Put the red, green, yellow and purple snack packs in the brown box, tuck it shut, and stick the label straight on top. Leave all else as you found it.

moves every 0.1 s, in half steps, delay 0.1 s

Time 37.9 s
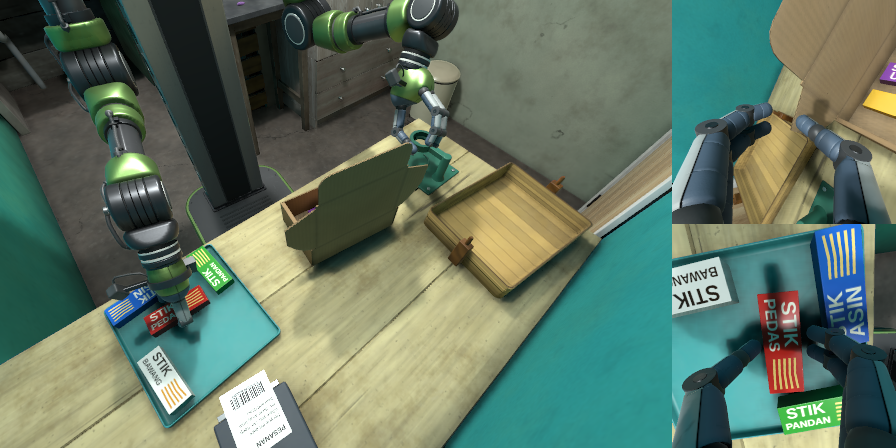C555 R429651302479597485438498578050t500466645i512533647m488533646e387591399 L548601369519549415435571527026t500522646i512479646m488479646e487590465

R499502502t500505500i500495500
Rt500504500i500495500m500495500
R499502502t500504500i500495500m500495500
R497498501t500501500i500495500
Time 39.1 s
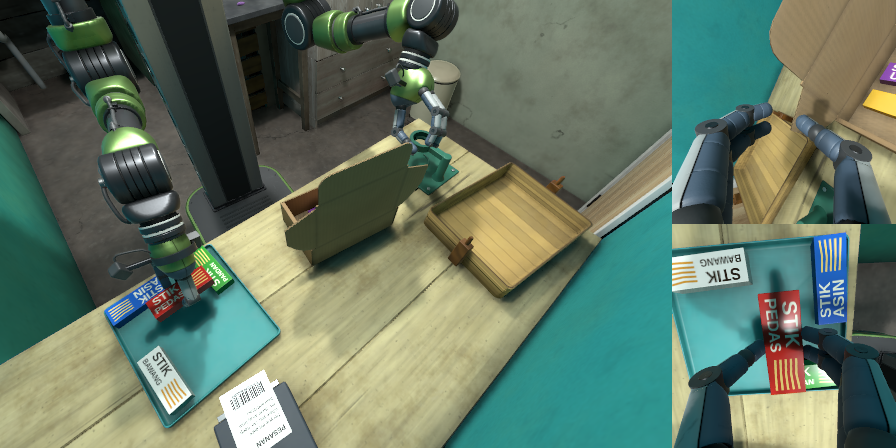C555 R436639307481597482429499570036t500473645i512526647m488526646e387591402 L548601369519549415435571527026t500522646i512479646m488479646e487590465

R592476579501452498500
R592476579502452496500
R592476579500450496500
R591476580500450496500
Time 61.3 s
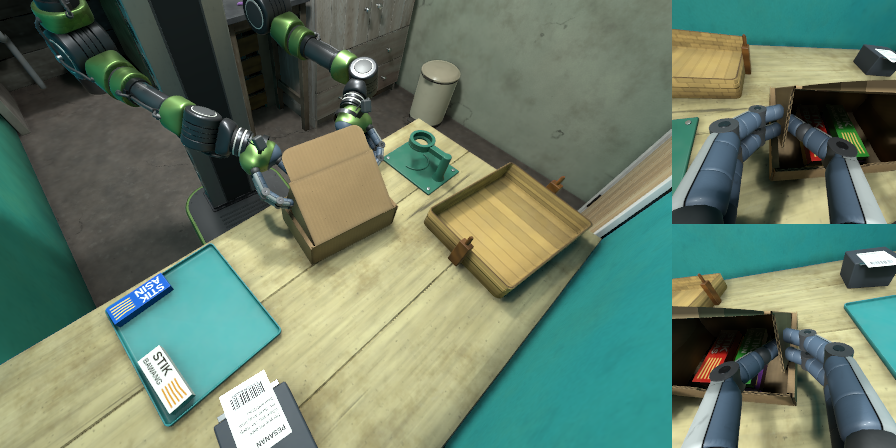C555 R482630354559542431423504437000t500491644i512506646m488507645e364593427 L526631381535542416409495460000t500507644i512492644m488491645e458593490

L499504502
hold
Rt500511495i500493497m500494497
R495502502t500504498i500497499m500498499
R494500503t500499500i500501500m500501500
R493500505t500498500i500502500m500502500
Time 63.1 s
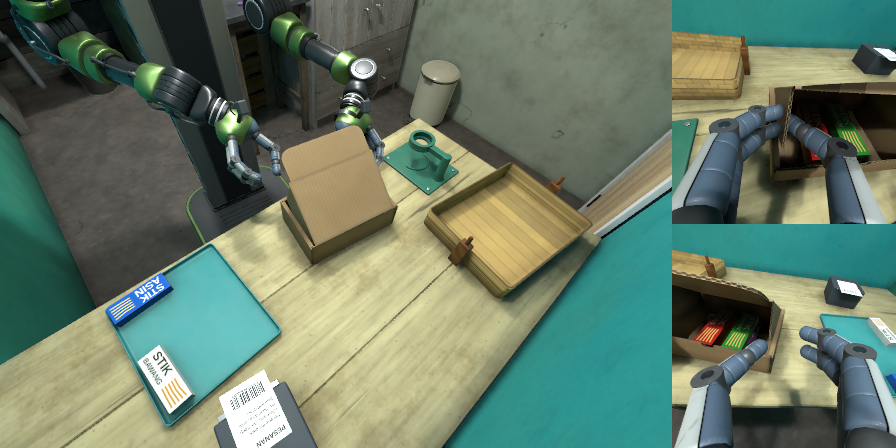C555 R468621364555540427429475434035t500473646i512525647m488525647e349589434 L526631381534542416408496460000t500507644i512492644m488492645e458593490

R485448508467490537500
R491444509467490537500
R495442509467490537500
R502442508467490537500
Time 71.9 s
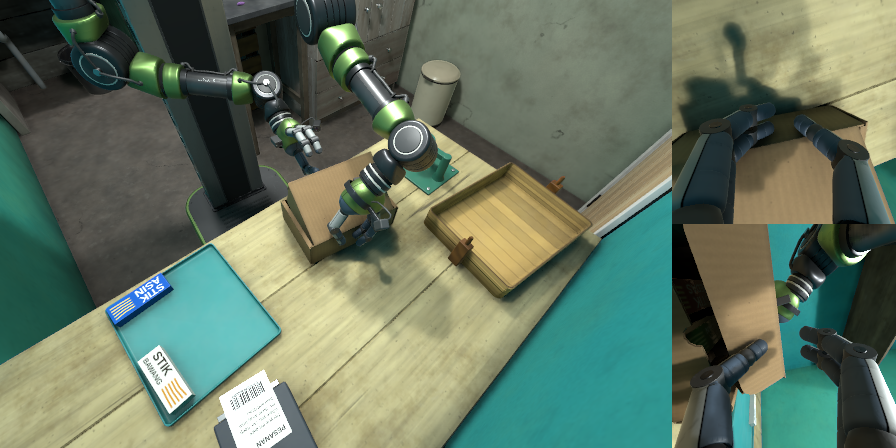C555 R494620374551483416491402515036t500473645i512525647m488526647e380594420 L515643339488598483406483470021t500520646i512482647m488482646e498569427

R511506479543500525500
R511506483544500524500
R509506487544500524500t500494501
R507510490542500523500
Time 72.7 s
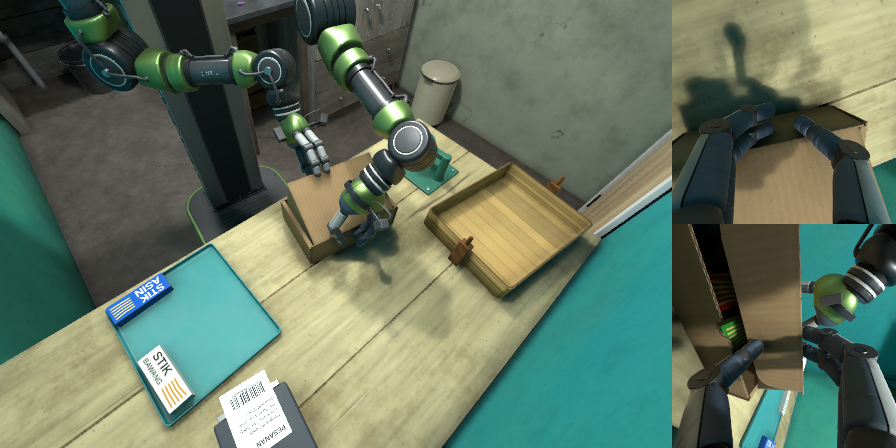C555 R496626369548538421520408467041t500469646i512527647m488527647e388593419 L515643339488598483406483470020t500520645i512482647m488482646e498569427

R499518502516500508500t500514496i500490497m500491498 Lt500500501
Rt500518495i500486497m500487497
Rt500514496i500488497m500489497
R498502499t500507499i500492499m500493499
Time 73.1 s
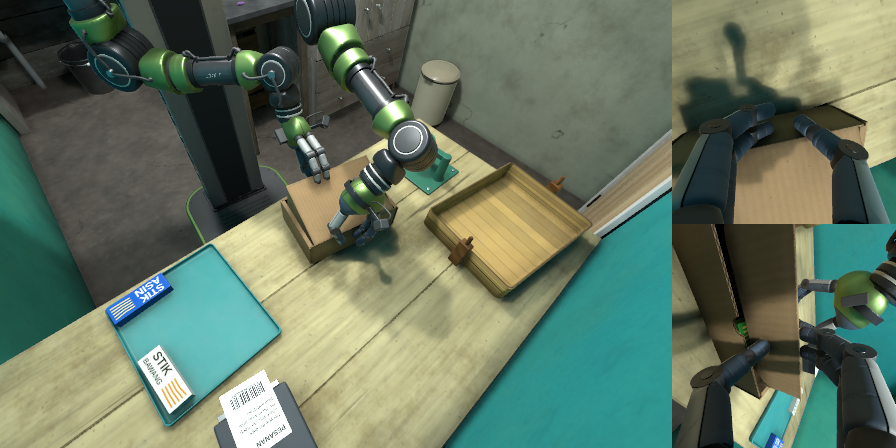C555 R496630369545550426525413457027t500478643i512522646m488522646e391593418 L515643339488598483406483470020t500519646i512482647m488482647e498569427

Rt500499501i500497500m500498500
Rt500498502i500498500m500499500 Lm500500499
Rt500498501i500499500 Lt500500499
R498500504502500501500t500499500m500499500
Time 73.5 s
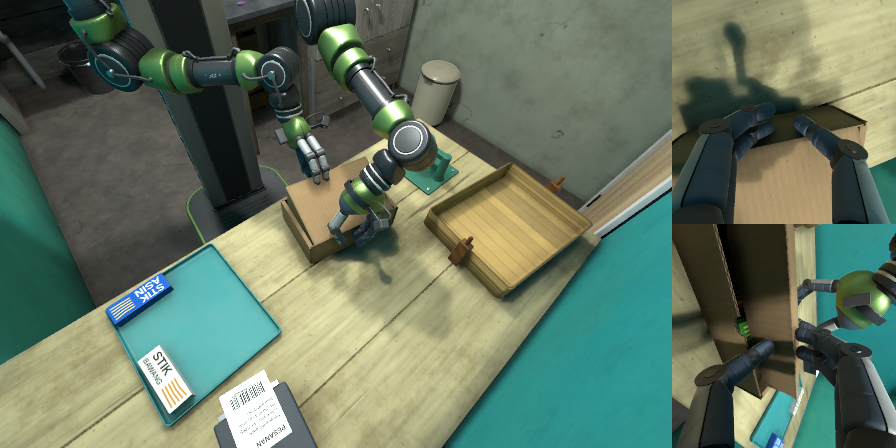C555 R496630369545550426525413457022t500480643i512520646m488520646e391593418 L515643339488598483406483470020t500519646i512482647m488482647e498569427

R495500509505500503500t500501499i500501500m500501500
R492500511508502506500t500499500i500502500m500502500
R491498513510502507500t500498500i500503500m500503500
R491498513511502506500t500496500i500503499m500503499
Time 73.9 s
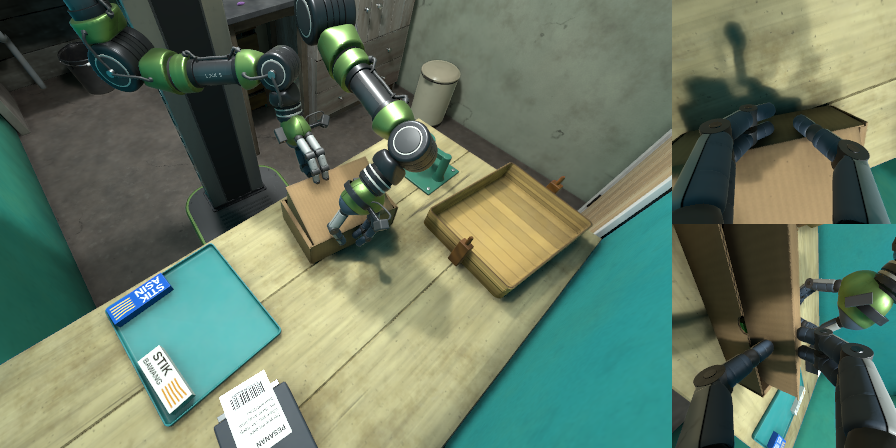C555 R496630370544553427527415455025t500480643i512522646m488522646e391593418 L515643339488598483406483470020t500519645i512482647m488482646e498569427

R491500513509500505500t500487502i500511500m500511500
R491508513509500505500t500487502i500512500m500512500
R492518511509500505500m500509501
R495532509i500503500m500503500
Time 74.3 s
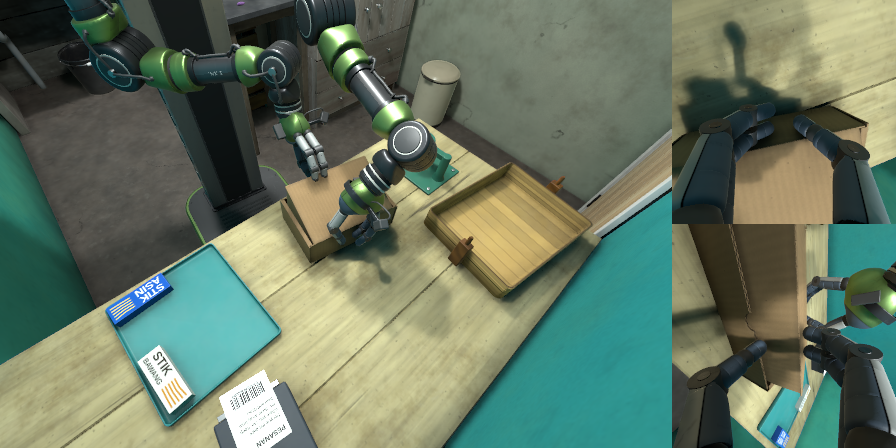C555 R494631372541558430529419450044t500470645i512531646m488531646e392592417 L515643339488598483406483470020t500519645i512482647m488482646e498569427

R497540505 Lt500501501
R498546504504500502500m500498500
R497548501
R498544499i500497500
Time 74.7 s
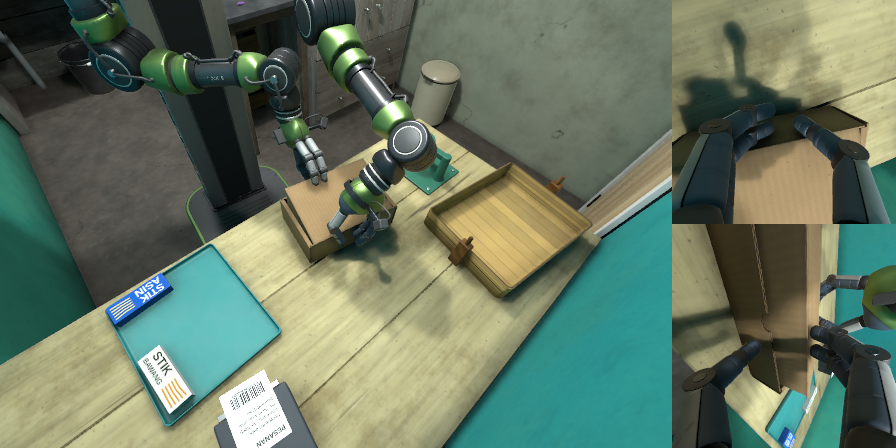C555 R494636374540561431530420448053t500465645i512536646m488536646e392592417 L515643339488598483406483470021t500520646i512482647m488482646e498569427

R498538499m500497500
R497532501
R499526502i500497501 Lt500499500
R499518502m500497501
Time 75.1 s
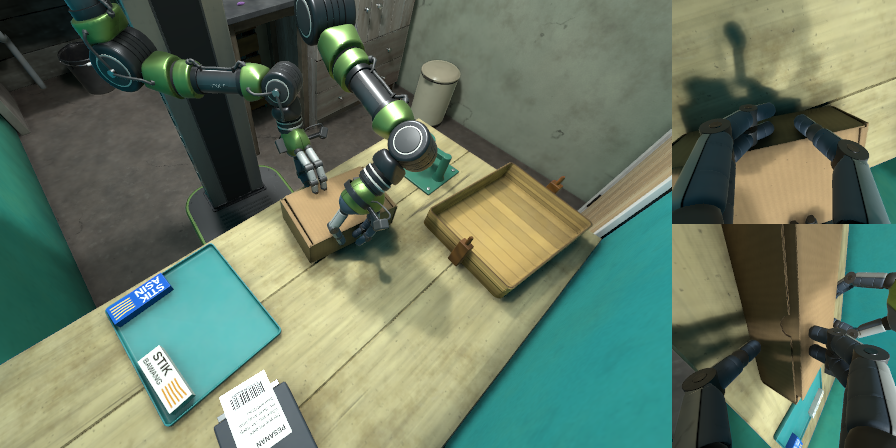C555 R494643373540561432531421447052t500465645i512534646m488535646e392592417 L515643339488598483406483470021t500520646i512482647m488482646e498569427

R500510500
hold
hold
R496482503t500503501m500498500 L511484501t500500499
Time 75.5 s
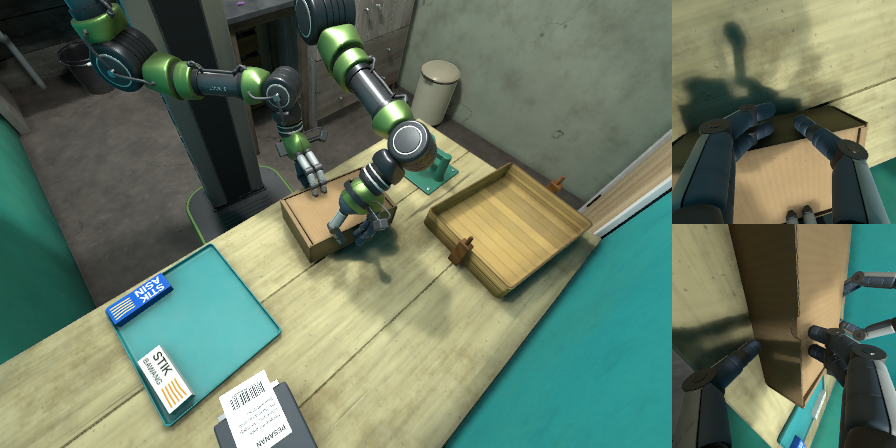C555 R494645374540561432531421447052t500465645i512534647m488534647e392592417 L515643339488598483406483470020t500519646i512482647m488482646e498569427

R489462503t500511500i500499499m500499499 L524466502
R464452492501498503500t500512500 L538448505499500502500
R431456477503496504500t500501499i500497499m500497499 L543440514500498504500
R403470457502494505500t500502499i500493500m500493500 L539444541500490509500
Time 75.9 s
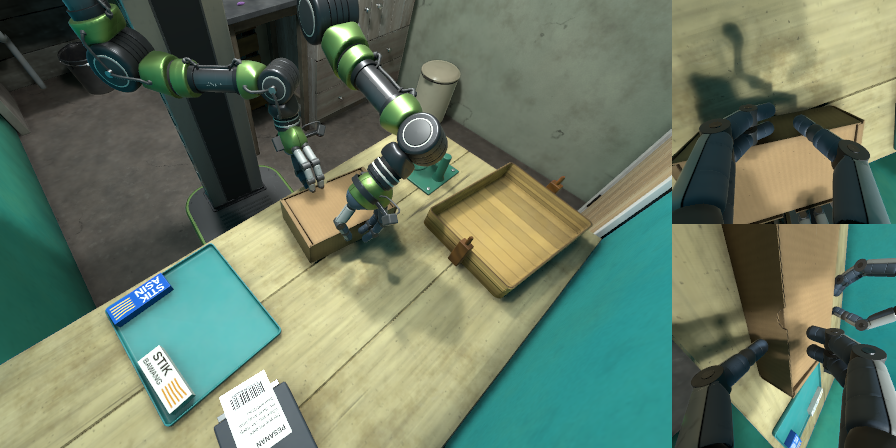C555 R491640373540562432532421447041t500475646i512533646m488533646e390593418 L519638339487598483406482470020t500519645i512482647m488482646e499569427

R391478442499492502500t500504500 L528452571501482514500
R397484422496490500500t500504500i500490500m500490500 L520462594501476519500
R409486406493490496500t500504500i500495500m500495500 L515468599500476521500
R434486390489492492500t500502500i500495500m500495500 L512476584500480516500
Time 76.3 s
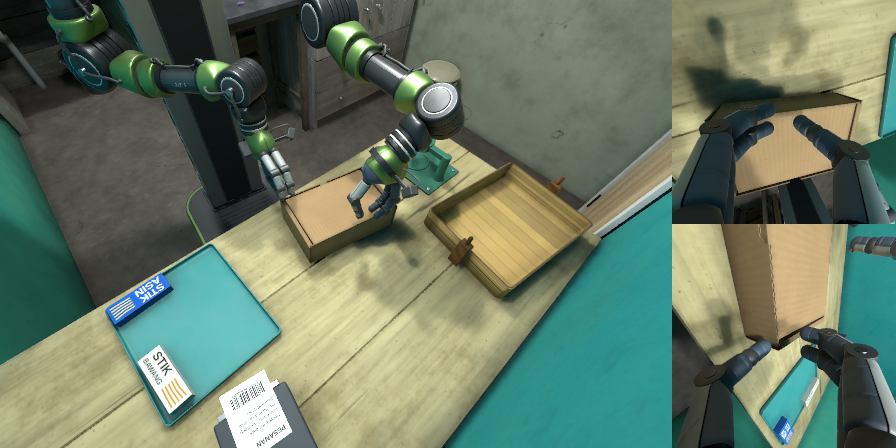C555 R474636363543562435535422448030t500477645i512524646m488524646e377594420 L524630350481596482411475461020t500519645i512482647m488482646e500574436

R456486379486494488500i500499500m500499500 L508484561502484513500
R472486370485494485500t500506498i500496499m500496499 L504492536
R479486366485494485500t500501500i500499500m500499500
R481486365485494485500t500504499i500496499m500496499
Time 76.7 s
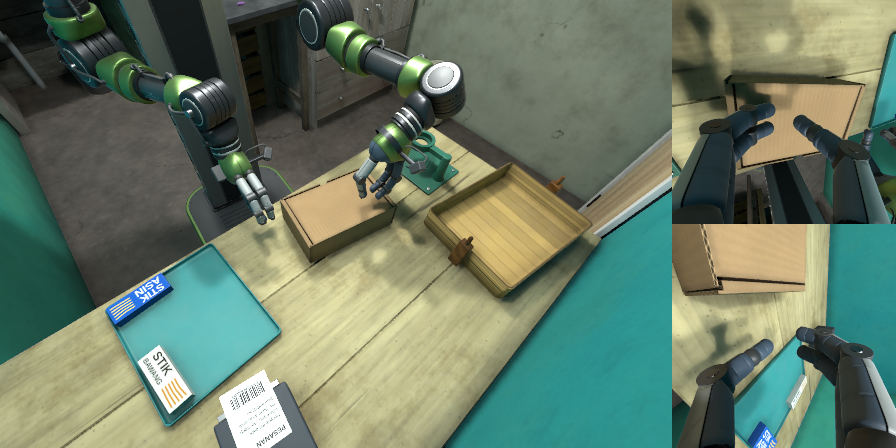C555 R468634343550555433532416455023t500481644i512521646m488521646e374594421 L525627360476595480417470453020t500519645i512482647m488482646e498580445

R481484365483494484500t500499501i500500501m500500501
R480486367483494484500t500498501
R481484365483492484500
R481484365485492485500
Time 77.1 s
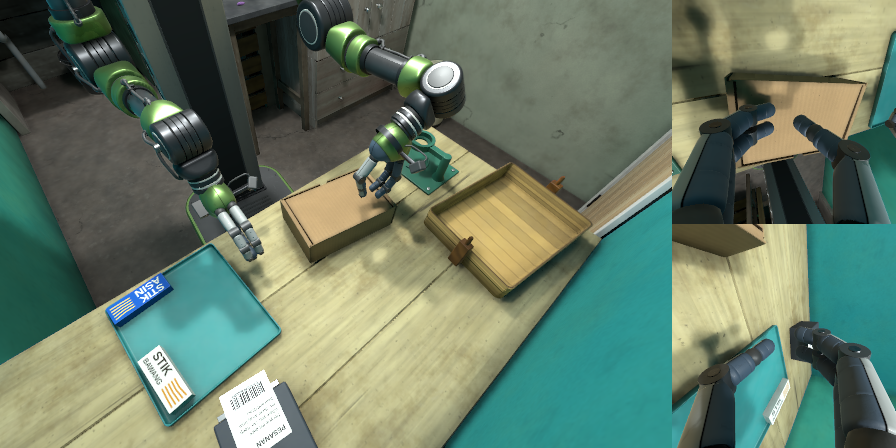C555 R466632323556546431526411463022t500481645i512520647m488520647e379594417 L525628360476595481417469453020t500519645i512482647m488482646e498581446

R481484365485494485500
R480486367485494485500
R481486370485494485500
R483486380487494486500
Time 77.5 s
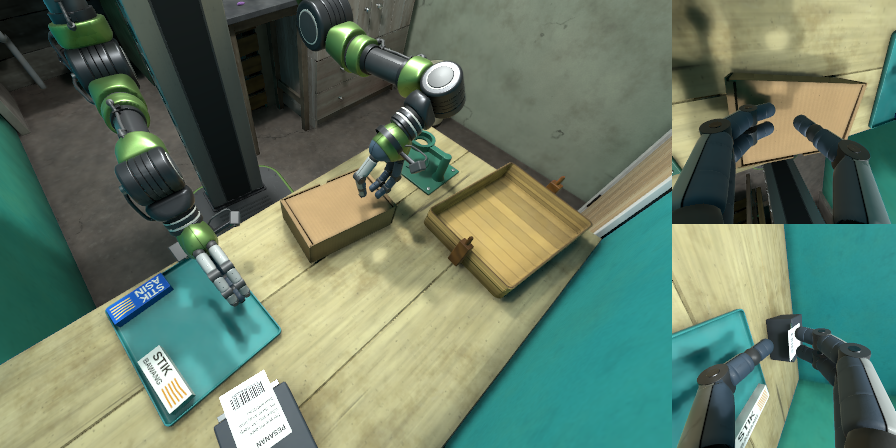C555 R463629298564533431519406472024t500479645i512520647m488520647e384592407 L525628360476595481417469453020t500519645i512482647m488482646e498581446

R485486397489496487500
R488490425491496491500 L499498502
R490492454494498494500
R496494478
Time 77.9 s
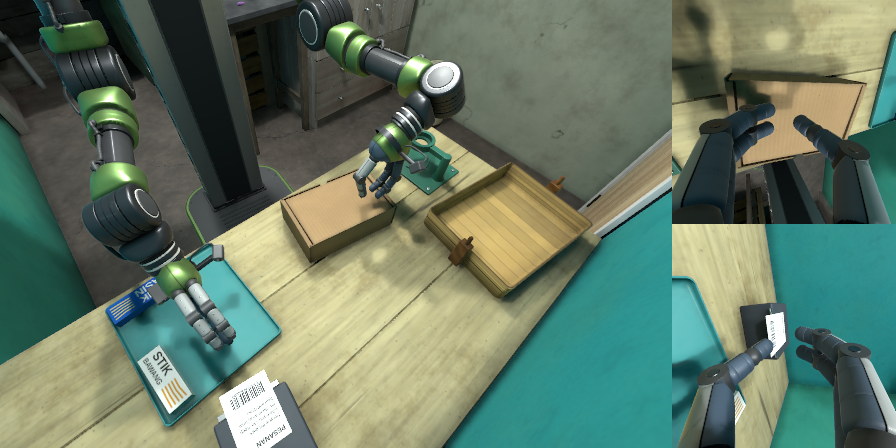C555 R461628281568525431513403479024t500479645i512520647m488520647e388590395 L525628360476595481417470453020t500519645i512482647m488482646e497581446

R498496492
hold
hold
R502514492496500498500
R505530482491500495500
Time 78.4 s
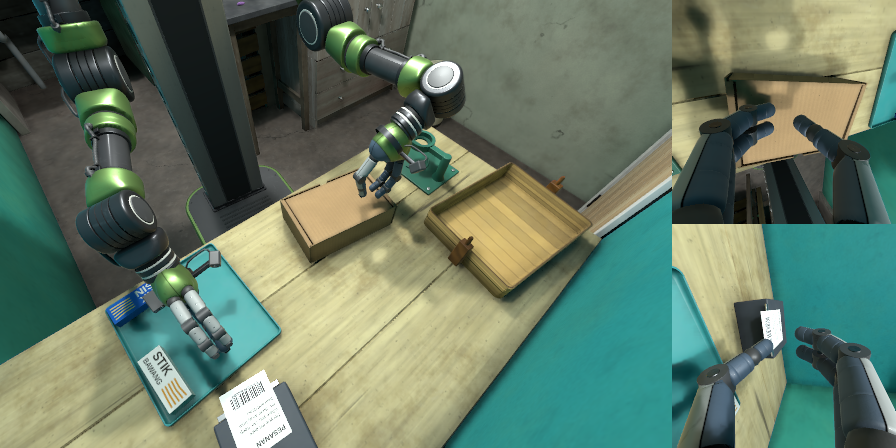C555 R461627279568524431513403479024t500479645i512520647m488520647e388589392 L525628360476595481417470453020t500519645i512482647m488482646e497581446

R506548472489500492500
R509556466487500491500
R513552464486500492500
R517542464489500494500
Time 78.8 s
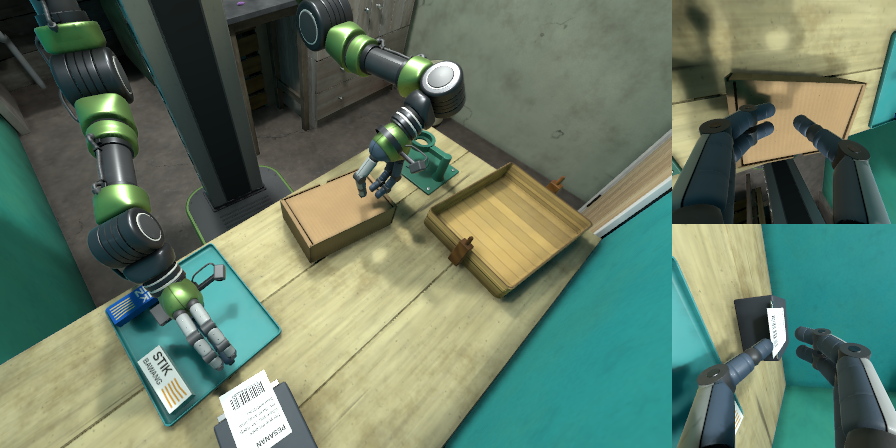C555 R462634275569517430509402485024t500479645i512520647m488520647e390587388 L525628360476595481417470453020t500519645i512482647m488482646e498581446

R521526466493500496500
R523512469
R522502476
R520498479
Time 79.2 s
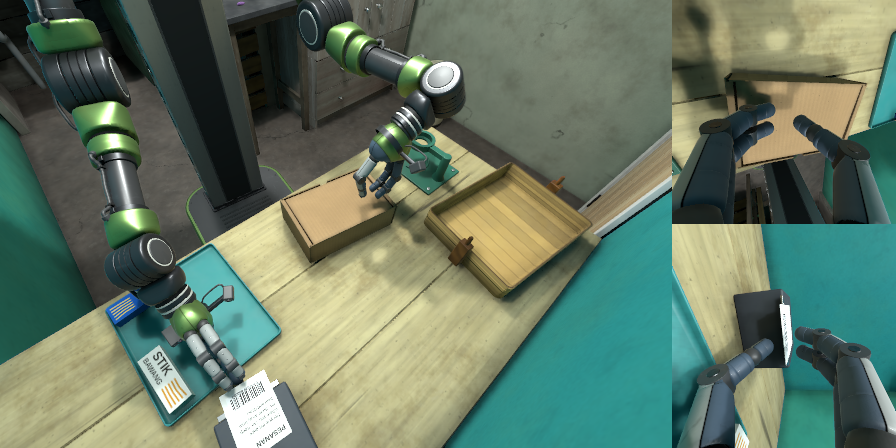C555 R466639269570512429506401490024t500479645i512520647m488520647e394583380 L525628360476595481417470453020t500519645i512482647m488482646e497581446

R514498487
hold
hold
hold
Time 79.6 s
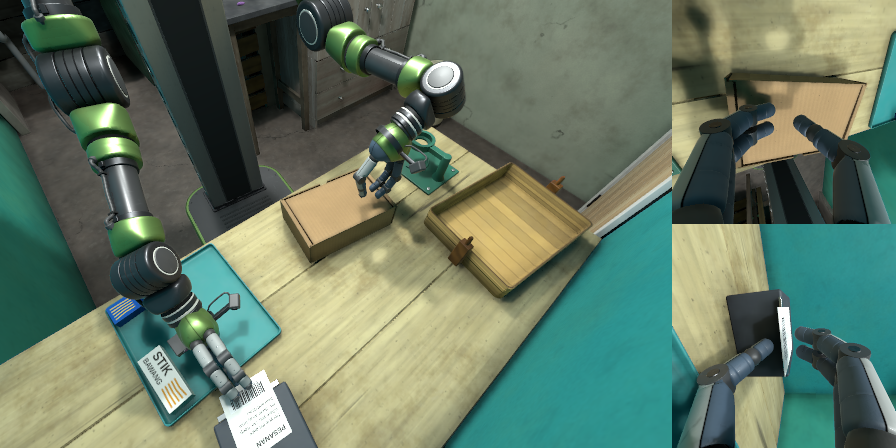C555 R469639266569512429506401490024t500479645i512520647m488520647e397580375 L525628360476595481417470453020t500519645i512482647m488482646e497581446

hold
Rt500505500i500494500m500494500
hold
Rt500505500i500494500m500494500
Rt500505500i500494500m500494500
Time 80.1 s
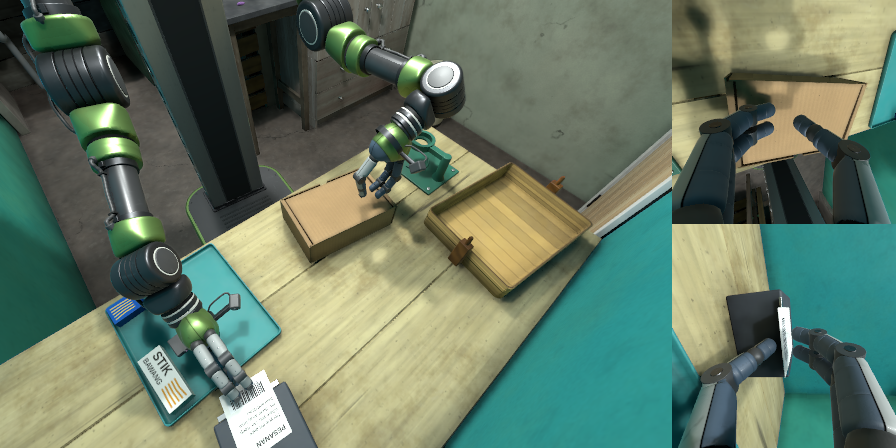C555 R469639266569512429506401490015t500483645i512516647m488516647e397580375 L525628360476595481417470453020t500519645i512482647m488482646e497581446

Rt500505500i500494500m500494500
Rt500505500i500494500m500494500
Rt500505500i500494499m500494499
Rt500505500i500494499m500494499
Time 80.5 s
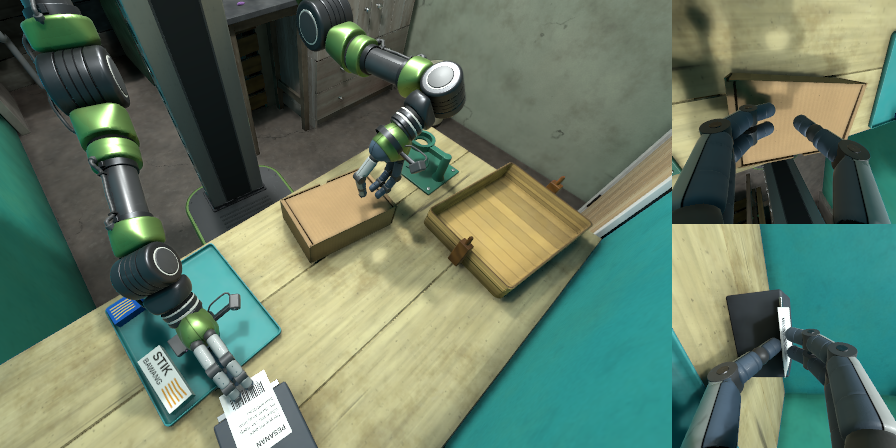C555 R469639266569512429506401490003t500489645i512509647m488509647e397580375 L525628360476595481417470453020t500519645i512482647m488482646e497581446

R498490504504500502500t500505500
R498478504511500506500t500502499i500498499m500498499
R496460507517500511500t500505497i500496498m500495498
R492444511522500514500t500509494i500493496m500492496
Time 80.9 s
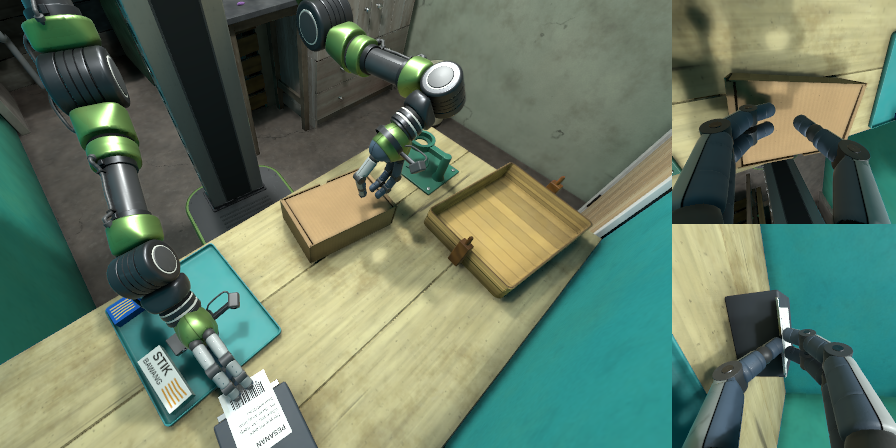C555 R469638266569515430508401486000t500491646i512507647m488507647e397580376 L525628360476595481417470453020t500519645i512482647m488482646e497581446

R484430521522500514500i500492496m500493497
R477418535520500513500t500509496m500493497
R483422557517500511500
R502440585513502509500
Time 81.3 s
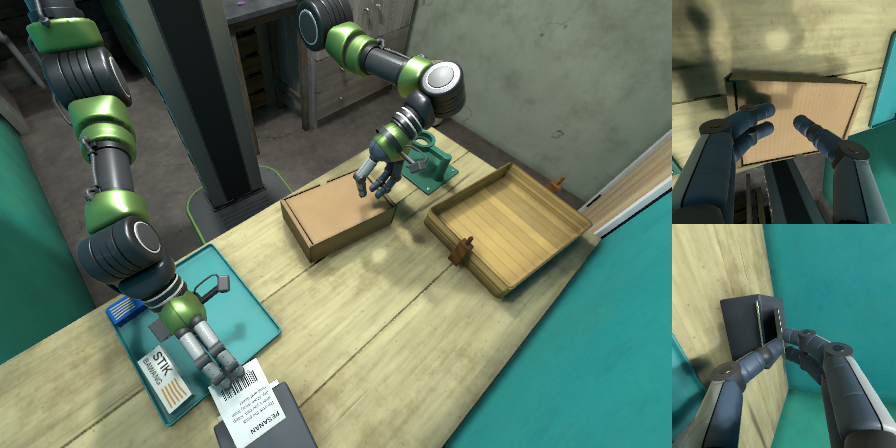C555 R466627270567529432516405475000t500493644i512506646m488506646e395583380 L525628360476595481417469453020t500519645i512482647m488482646e497581446

R524462608511502506500
R540480621
R549490626504500502500
R551494629504500502500
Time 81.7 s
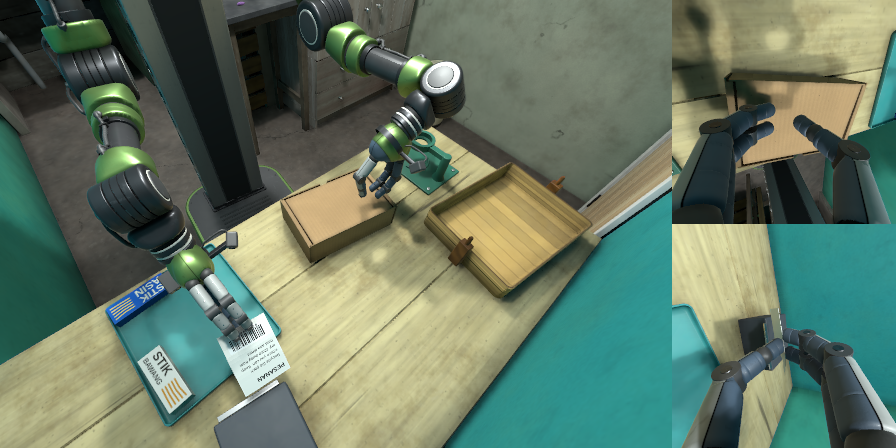C555 R470621287565536433519407469000t500493644i512506646m488506646e392588391 L525628360476595481417470453020t500519645i512482647m488482646e497581446

R553496630505500503500
R553498630
R553498630504500502500
R551498629504500502500
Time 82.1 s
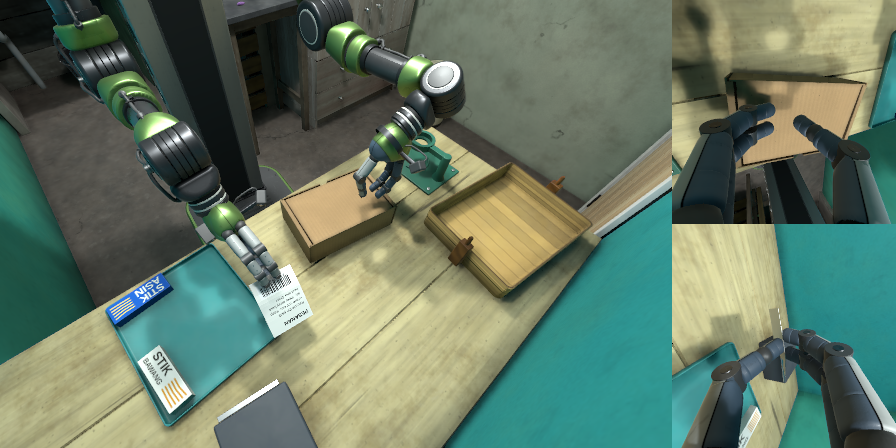C555 R478621308565538434520408467000t500493644i512506646m488506646e390591403 L525628360476595481417470453020t500519645i512482647m488482646e498581446

R551498629505500503500
R552498628
R554498628505500503500
R553498630
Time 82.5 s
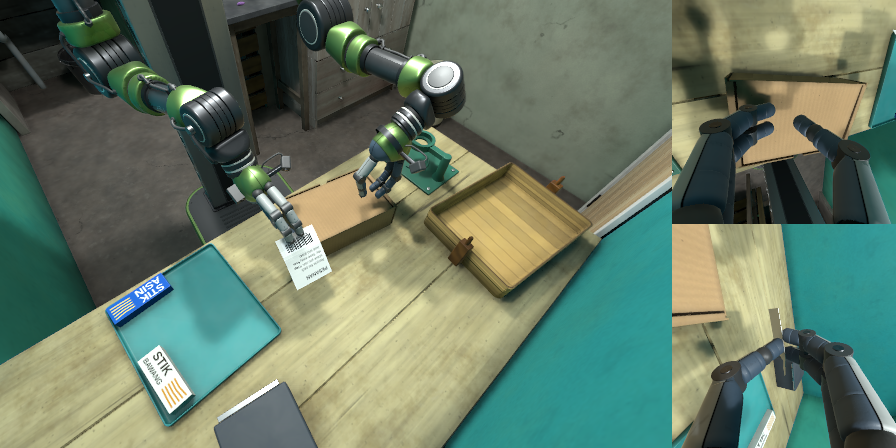C555 R487621329564541435522409464000t500493644i512506646m488506646e387593411 L525628360476595481417469453020t500519645i512482647m488482646e498581446

R554496628504500502500
R551498629506500501500
R550498627506500501500m500492496
R548498623505500503500
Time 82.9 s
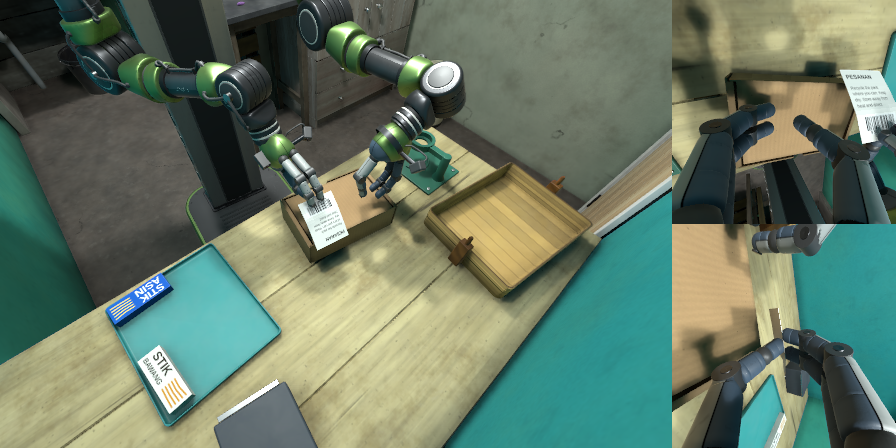C555 R496620350563543435523410462000t500493644i512506646m488506646e387593415 L525628360476595481417469453020t500519645i512482647m488482646e498581446

R543498607504500502500
R533498583
R521498554
hold
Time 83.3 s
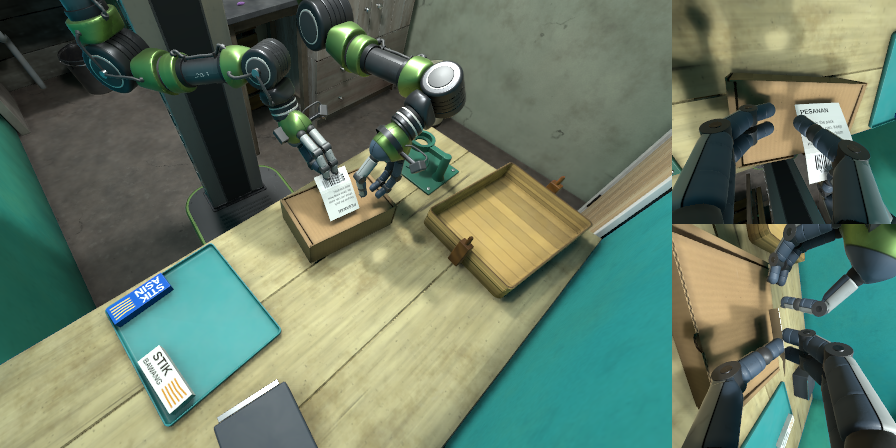C555 R502620367562545436524411460000t500493644i512506646m488506646e389593417 L525628360476595481417469453020t500519645i512482647m488482646e498581446

hold
hold
hold
R497508501504500500500 L485500494
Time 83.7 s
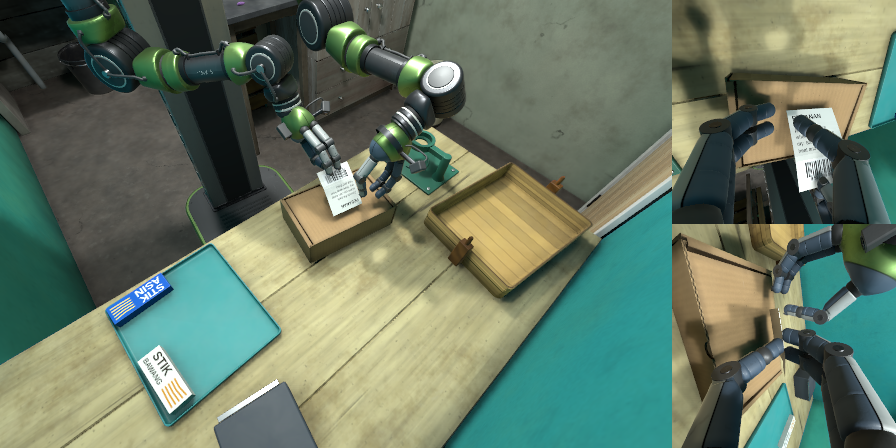C555 R503620369562545436524411460000t500493644i512506646m488506646e389593417 L525628360476595481417469453020t500519645i512482647m488482646e498581446

R498518499506502501500 L469504486
R498526499506504501500 L453506477
R498530499506504501500 L444508473
R498530499506504501500 L441508471
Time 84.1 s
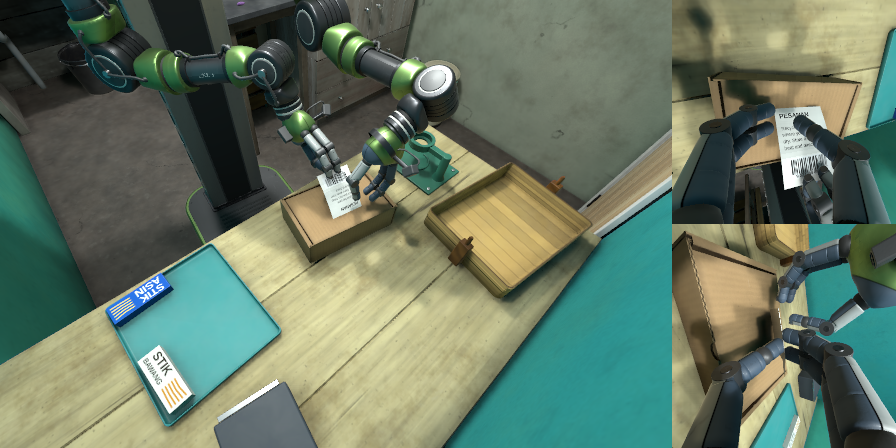C555 R503624369561548437524413457000t500493644i512506646m488506646e390593417 L521628358476595481417470453020t500519645i512482647m488482646e496581445

R498530499506504501500 L441510471
R498528499506504501500 L450508475
R498524499506502501500 L462506482
R498516499 L478502490
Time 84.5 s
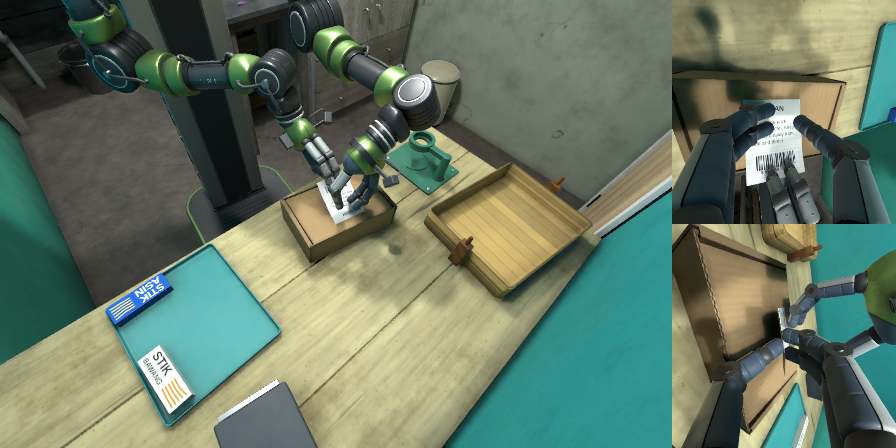C555 R503629369559550437523415454000t500493644i512506646m488506646e391593416 L512630353476595481417470453020t500519645i512482647m488482646e492582444

hold
hold
hold
hold
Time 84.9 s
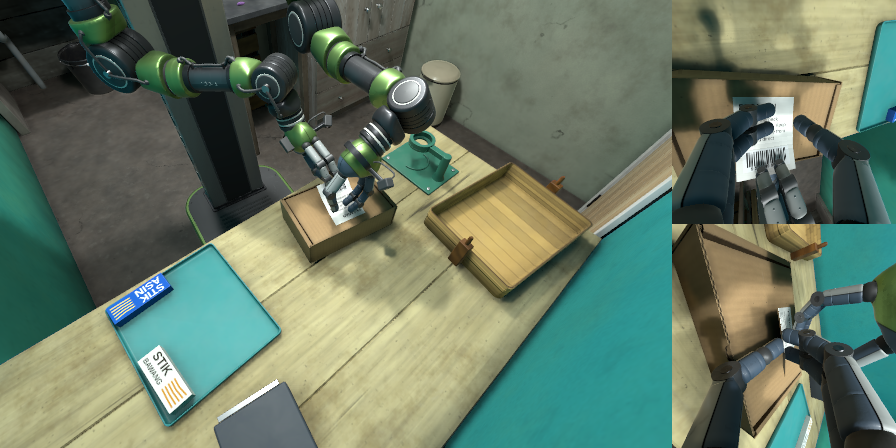C555 R503630368559551438523415452000t500493644i512506646m488506646e391593416 L510630352476595481417470453020t500519645i512482647m488482646e491582444

Rt500504499i500496499m500496499 L494502506
Rt500501500i500499500m500499500 L493506510
Rt500498500i500501500m500502500 L492510511
Rt500497500i500503500m500503500 L493514510
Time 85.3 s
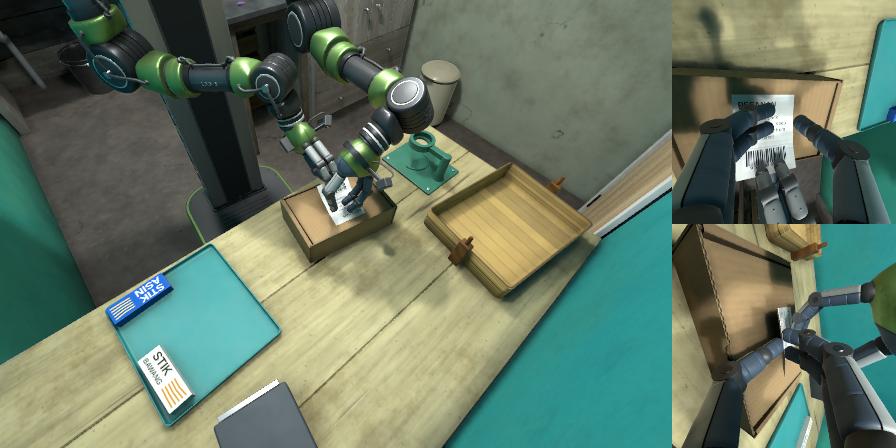C555 R503630368559551438523415452000t500492645i512506646m488506647e391593416 L510631352476595481417469453020t500519645i512482647m488482646e491582444

Rt500496500i500504500m500504500 L496518507
Rt500493500i500507500m500507500 L498522504
Rt500492500i500507500m500507500 L499520502
Rt500492500 L497518501
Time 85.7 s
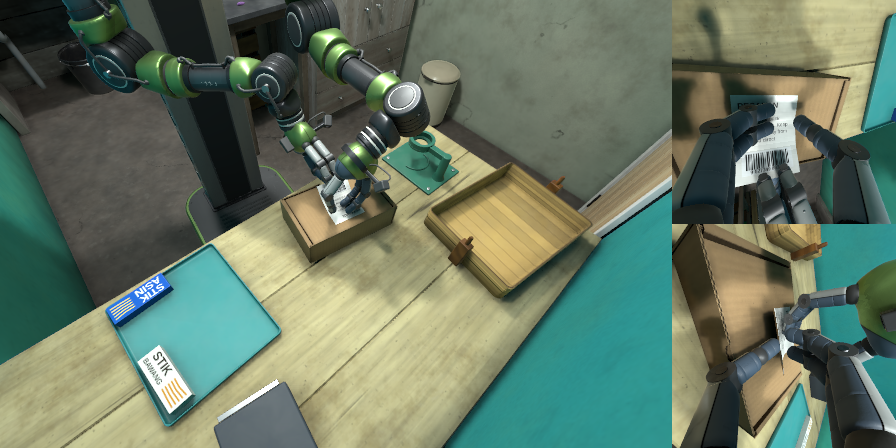C555 R503630368559551438523415452008t500486645i512511646m488511646e391593416 L509634353476595481417469453020t500519645i512482647m488482646e490583445

L497514501t500500501
Rt500497500
L497510501m500497502
Lm500496503
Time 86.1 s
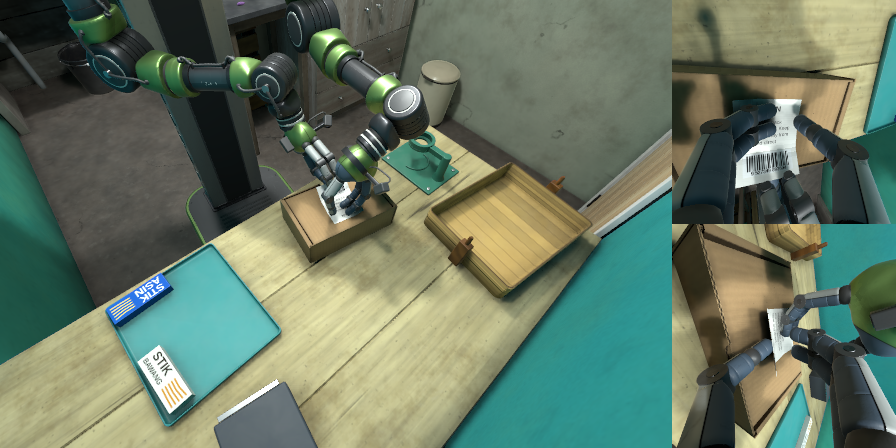C555 R503630369559551438523415452019t500479645i512515646m488515646e391592416 L509635353476595481417470453018t500519646i512484646m488485645e491583445

Rt500502500 Lm500495503
Li500497502
Rt500503500 Li500496502m500493504
Rt500503500 Lm500492504
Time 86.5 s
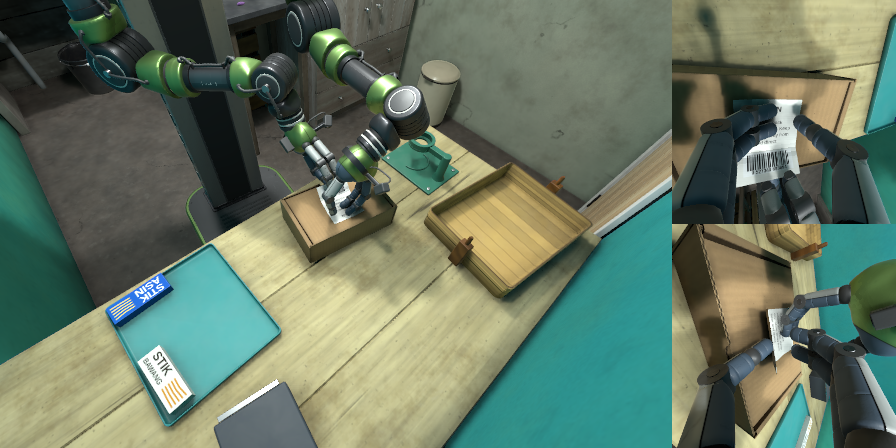C555 R503630369559551438523415452018t500480646i512515646m488515646e391592416 L510636353476595481417470453017t500519646i512484645m488486645e491583445

Rt500504500 Li500495502
R496498503 Li500495502m500491504
R495498504 Li500494502m500490504
Rt500503499
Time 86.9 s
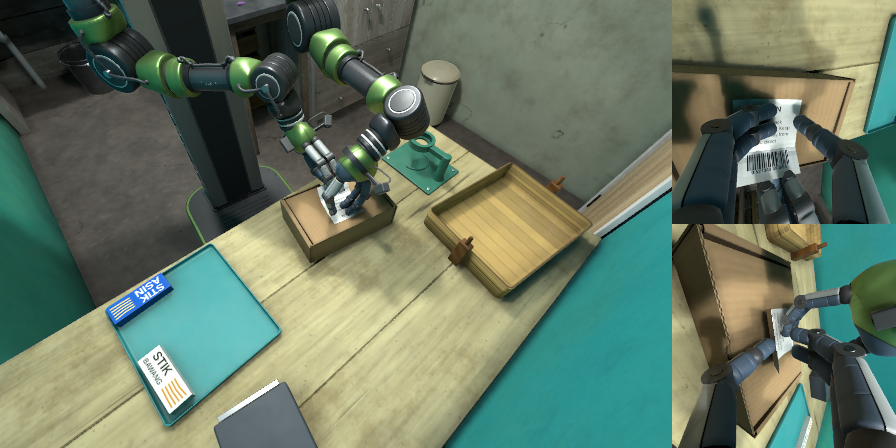C555 R503630369559551438523415452016t500482646i512515646m488515646e391593416 L509635353476595481417470453017t500519646i512484646m488485645e491583445

R495498504 Li500494502m500489504
Li500493502m500488504
hold
R496498503 Li500493503m500487505
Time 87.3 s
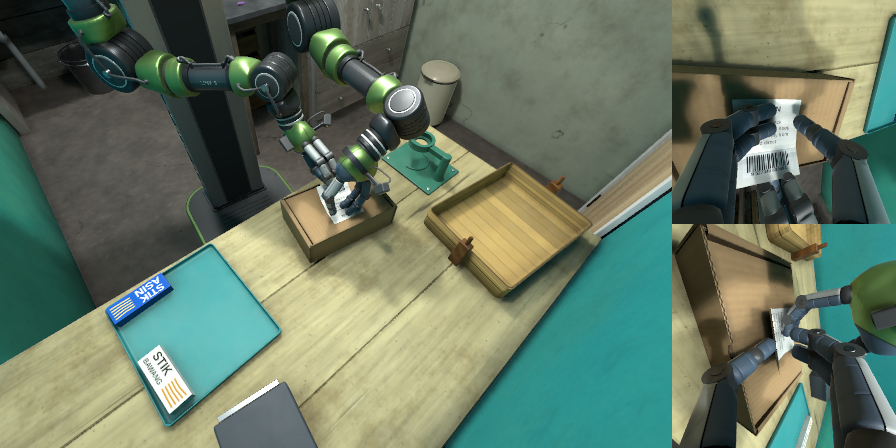C555 R503630369559551438523415452016t500483646i512515646m488515646e391593416 L509635353476595481417470453018t500519646i512483646m488485645e491583445

Lm500487505
Lm500486505
Li500493502
R498500504 Lm500486505
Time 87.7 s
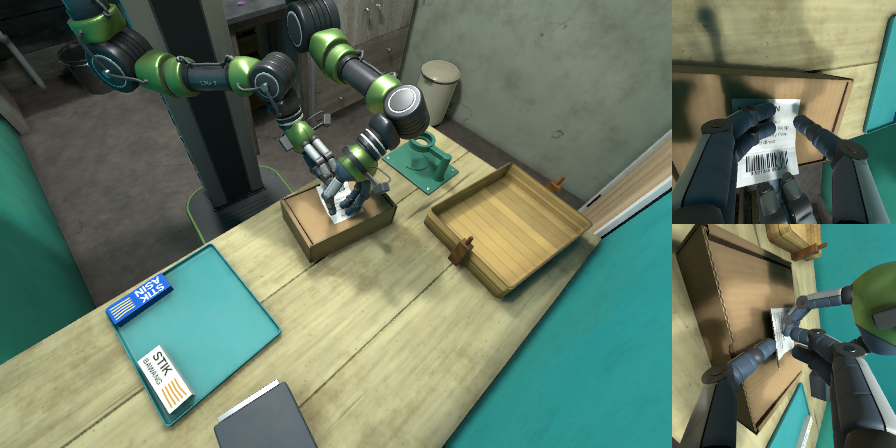C555 R503630369559551438523415452015t500483646i512515646m488515646e390593416 L509635353476595481417470453019t500519646i512483647m488484646e491583445

Lm500485505
Rt500499500 Li500493502m500485504
Rt500499500
hold
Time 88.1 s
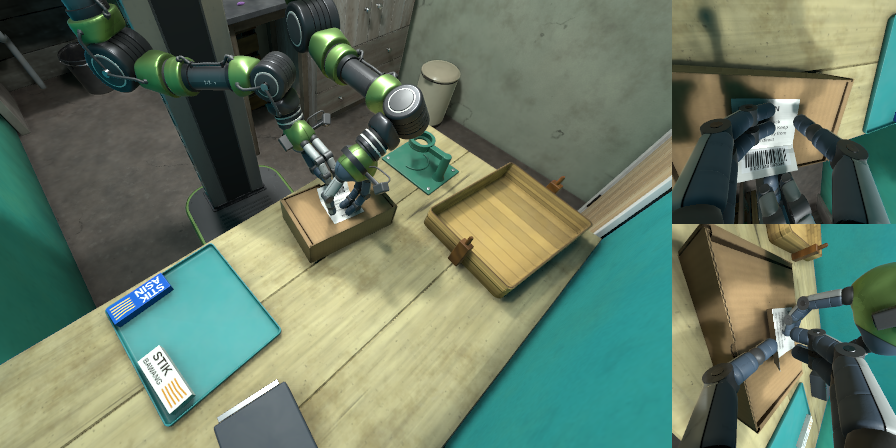C555 R502630370559551438523415452014t500484645i512515646m488515646e390593417 L509635353476595481417470453019t500519646i512482647m488484647e491583445

Lm500484504
R499498502 Lm500484503
hold
Lm500483503
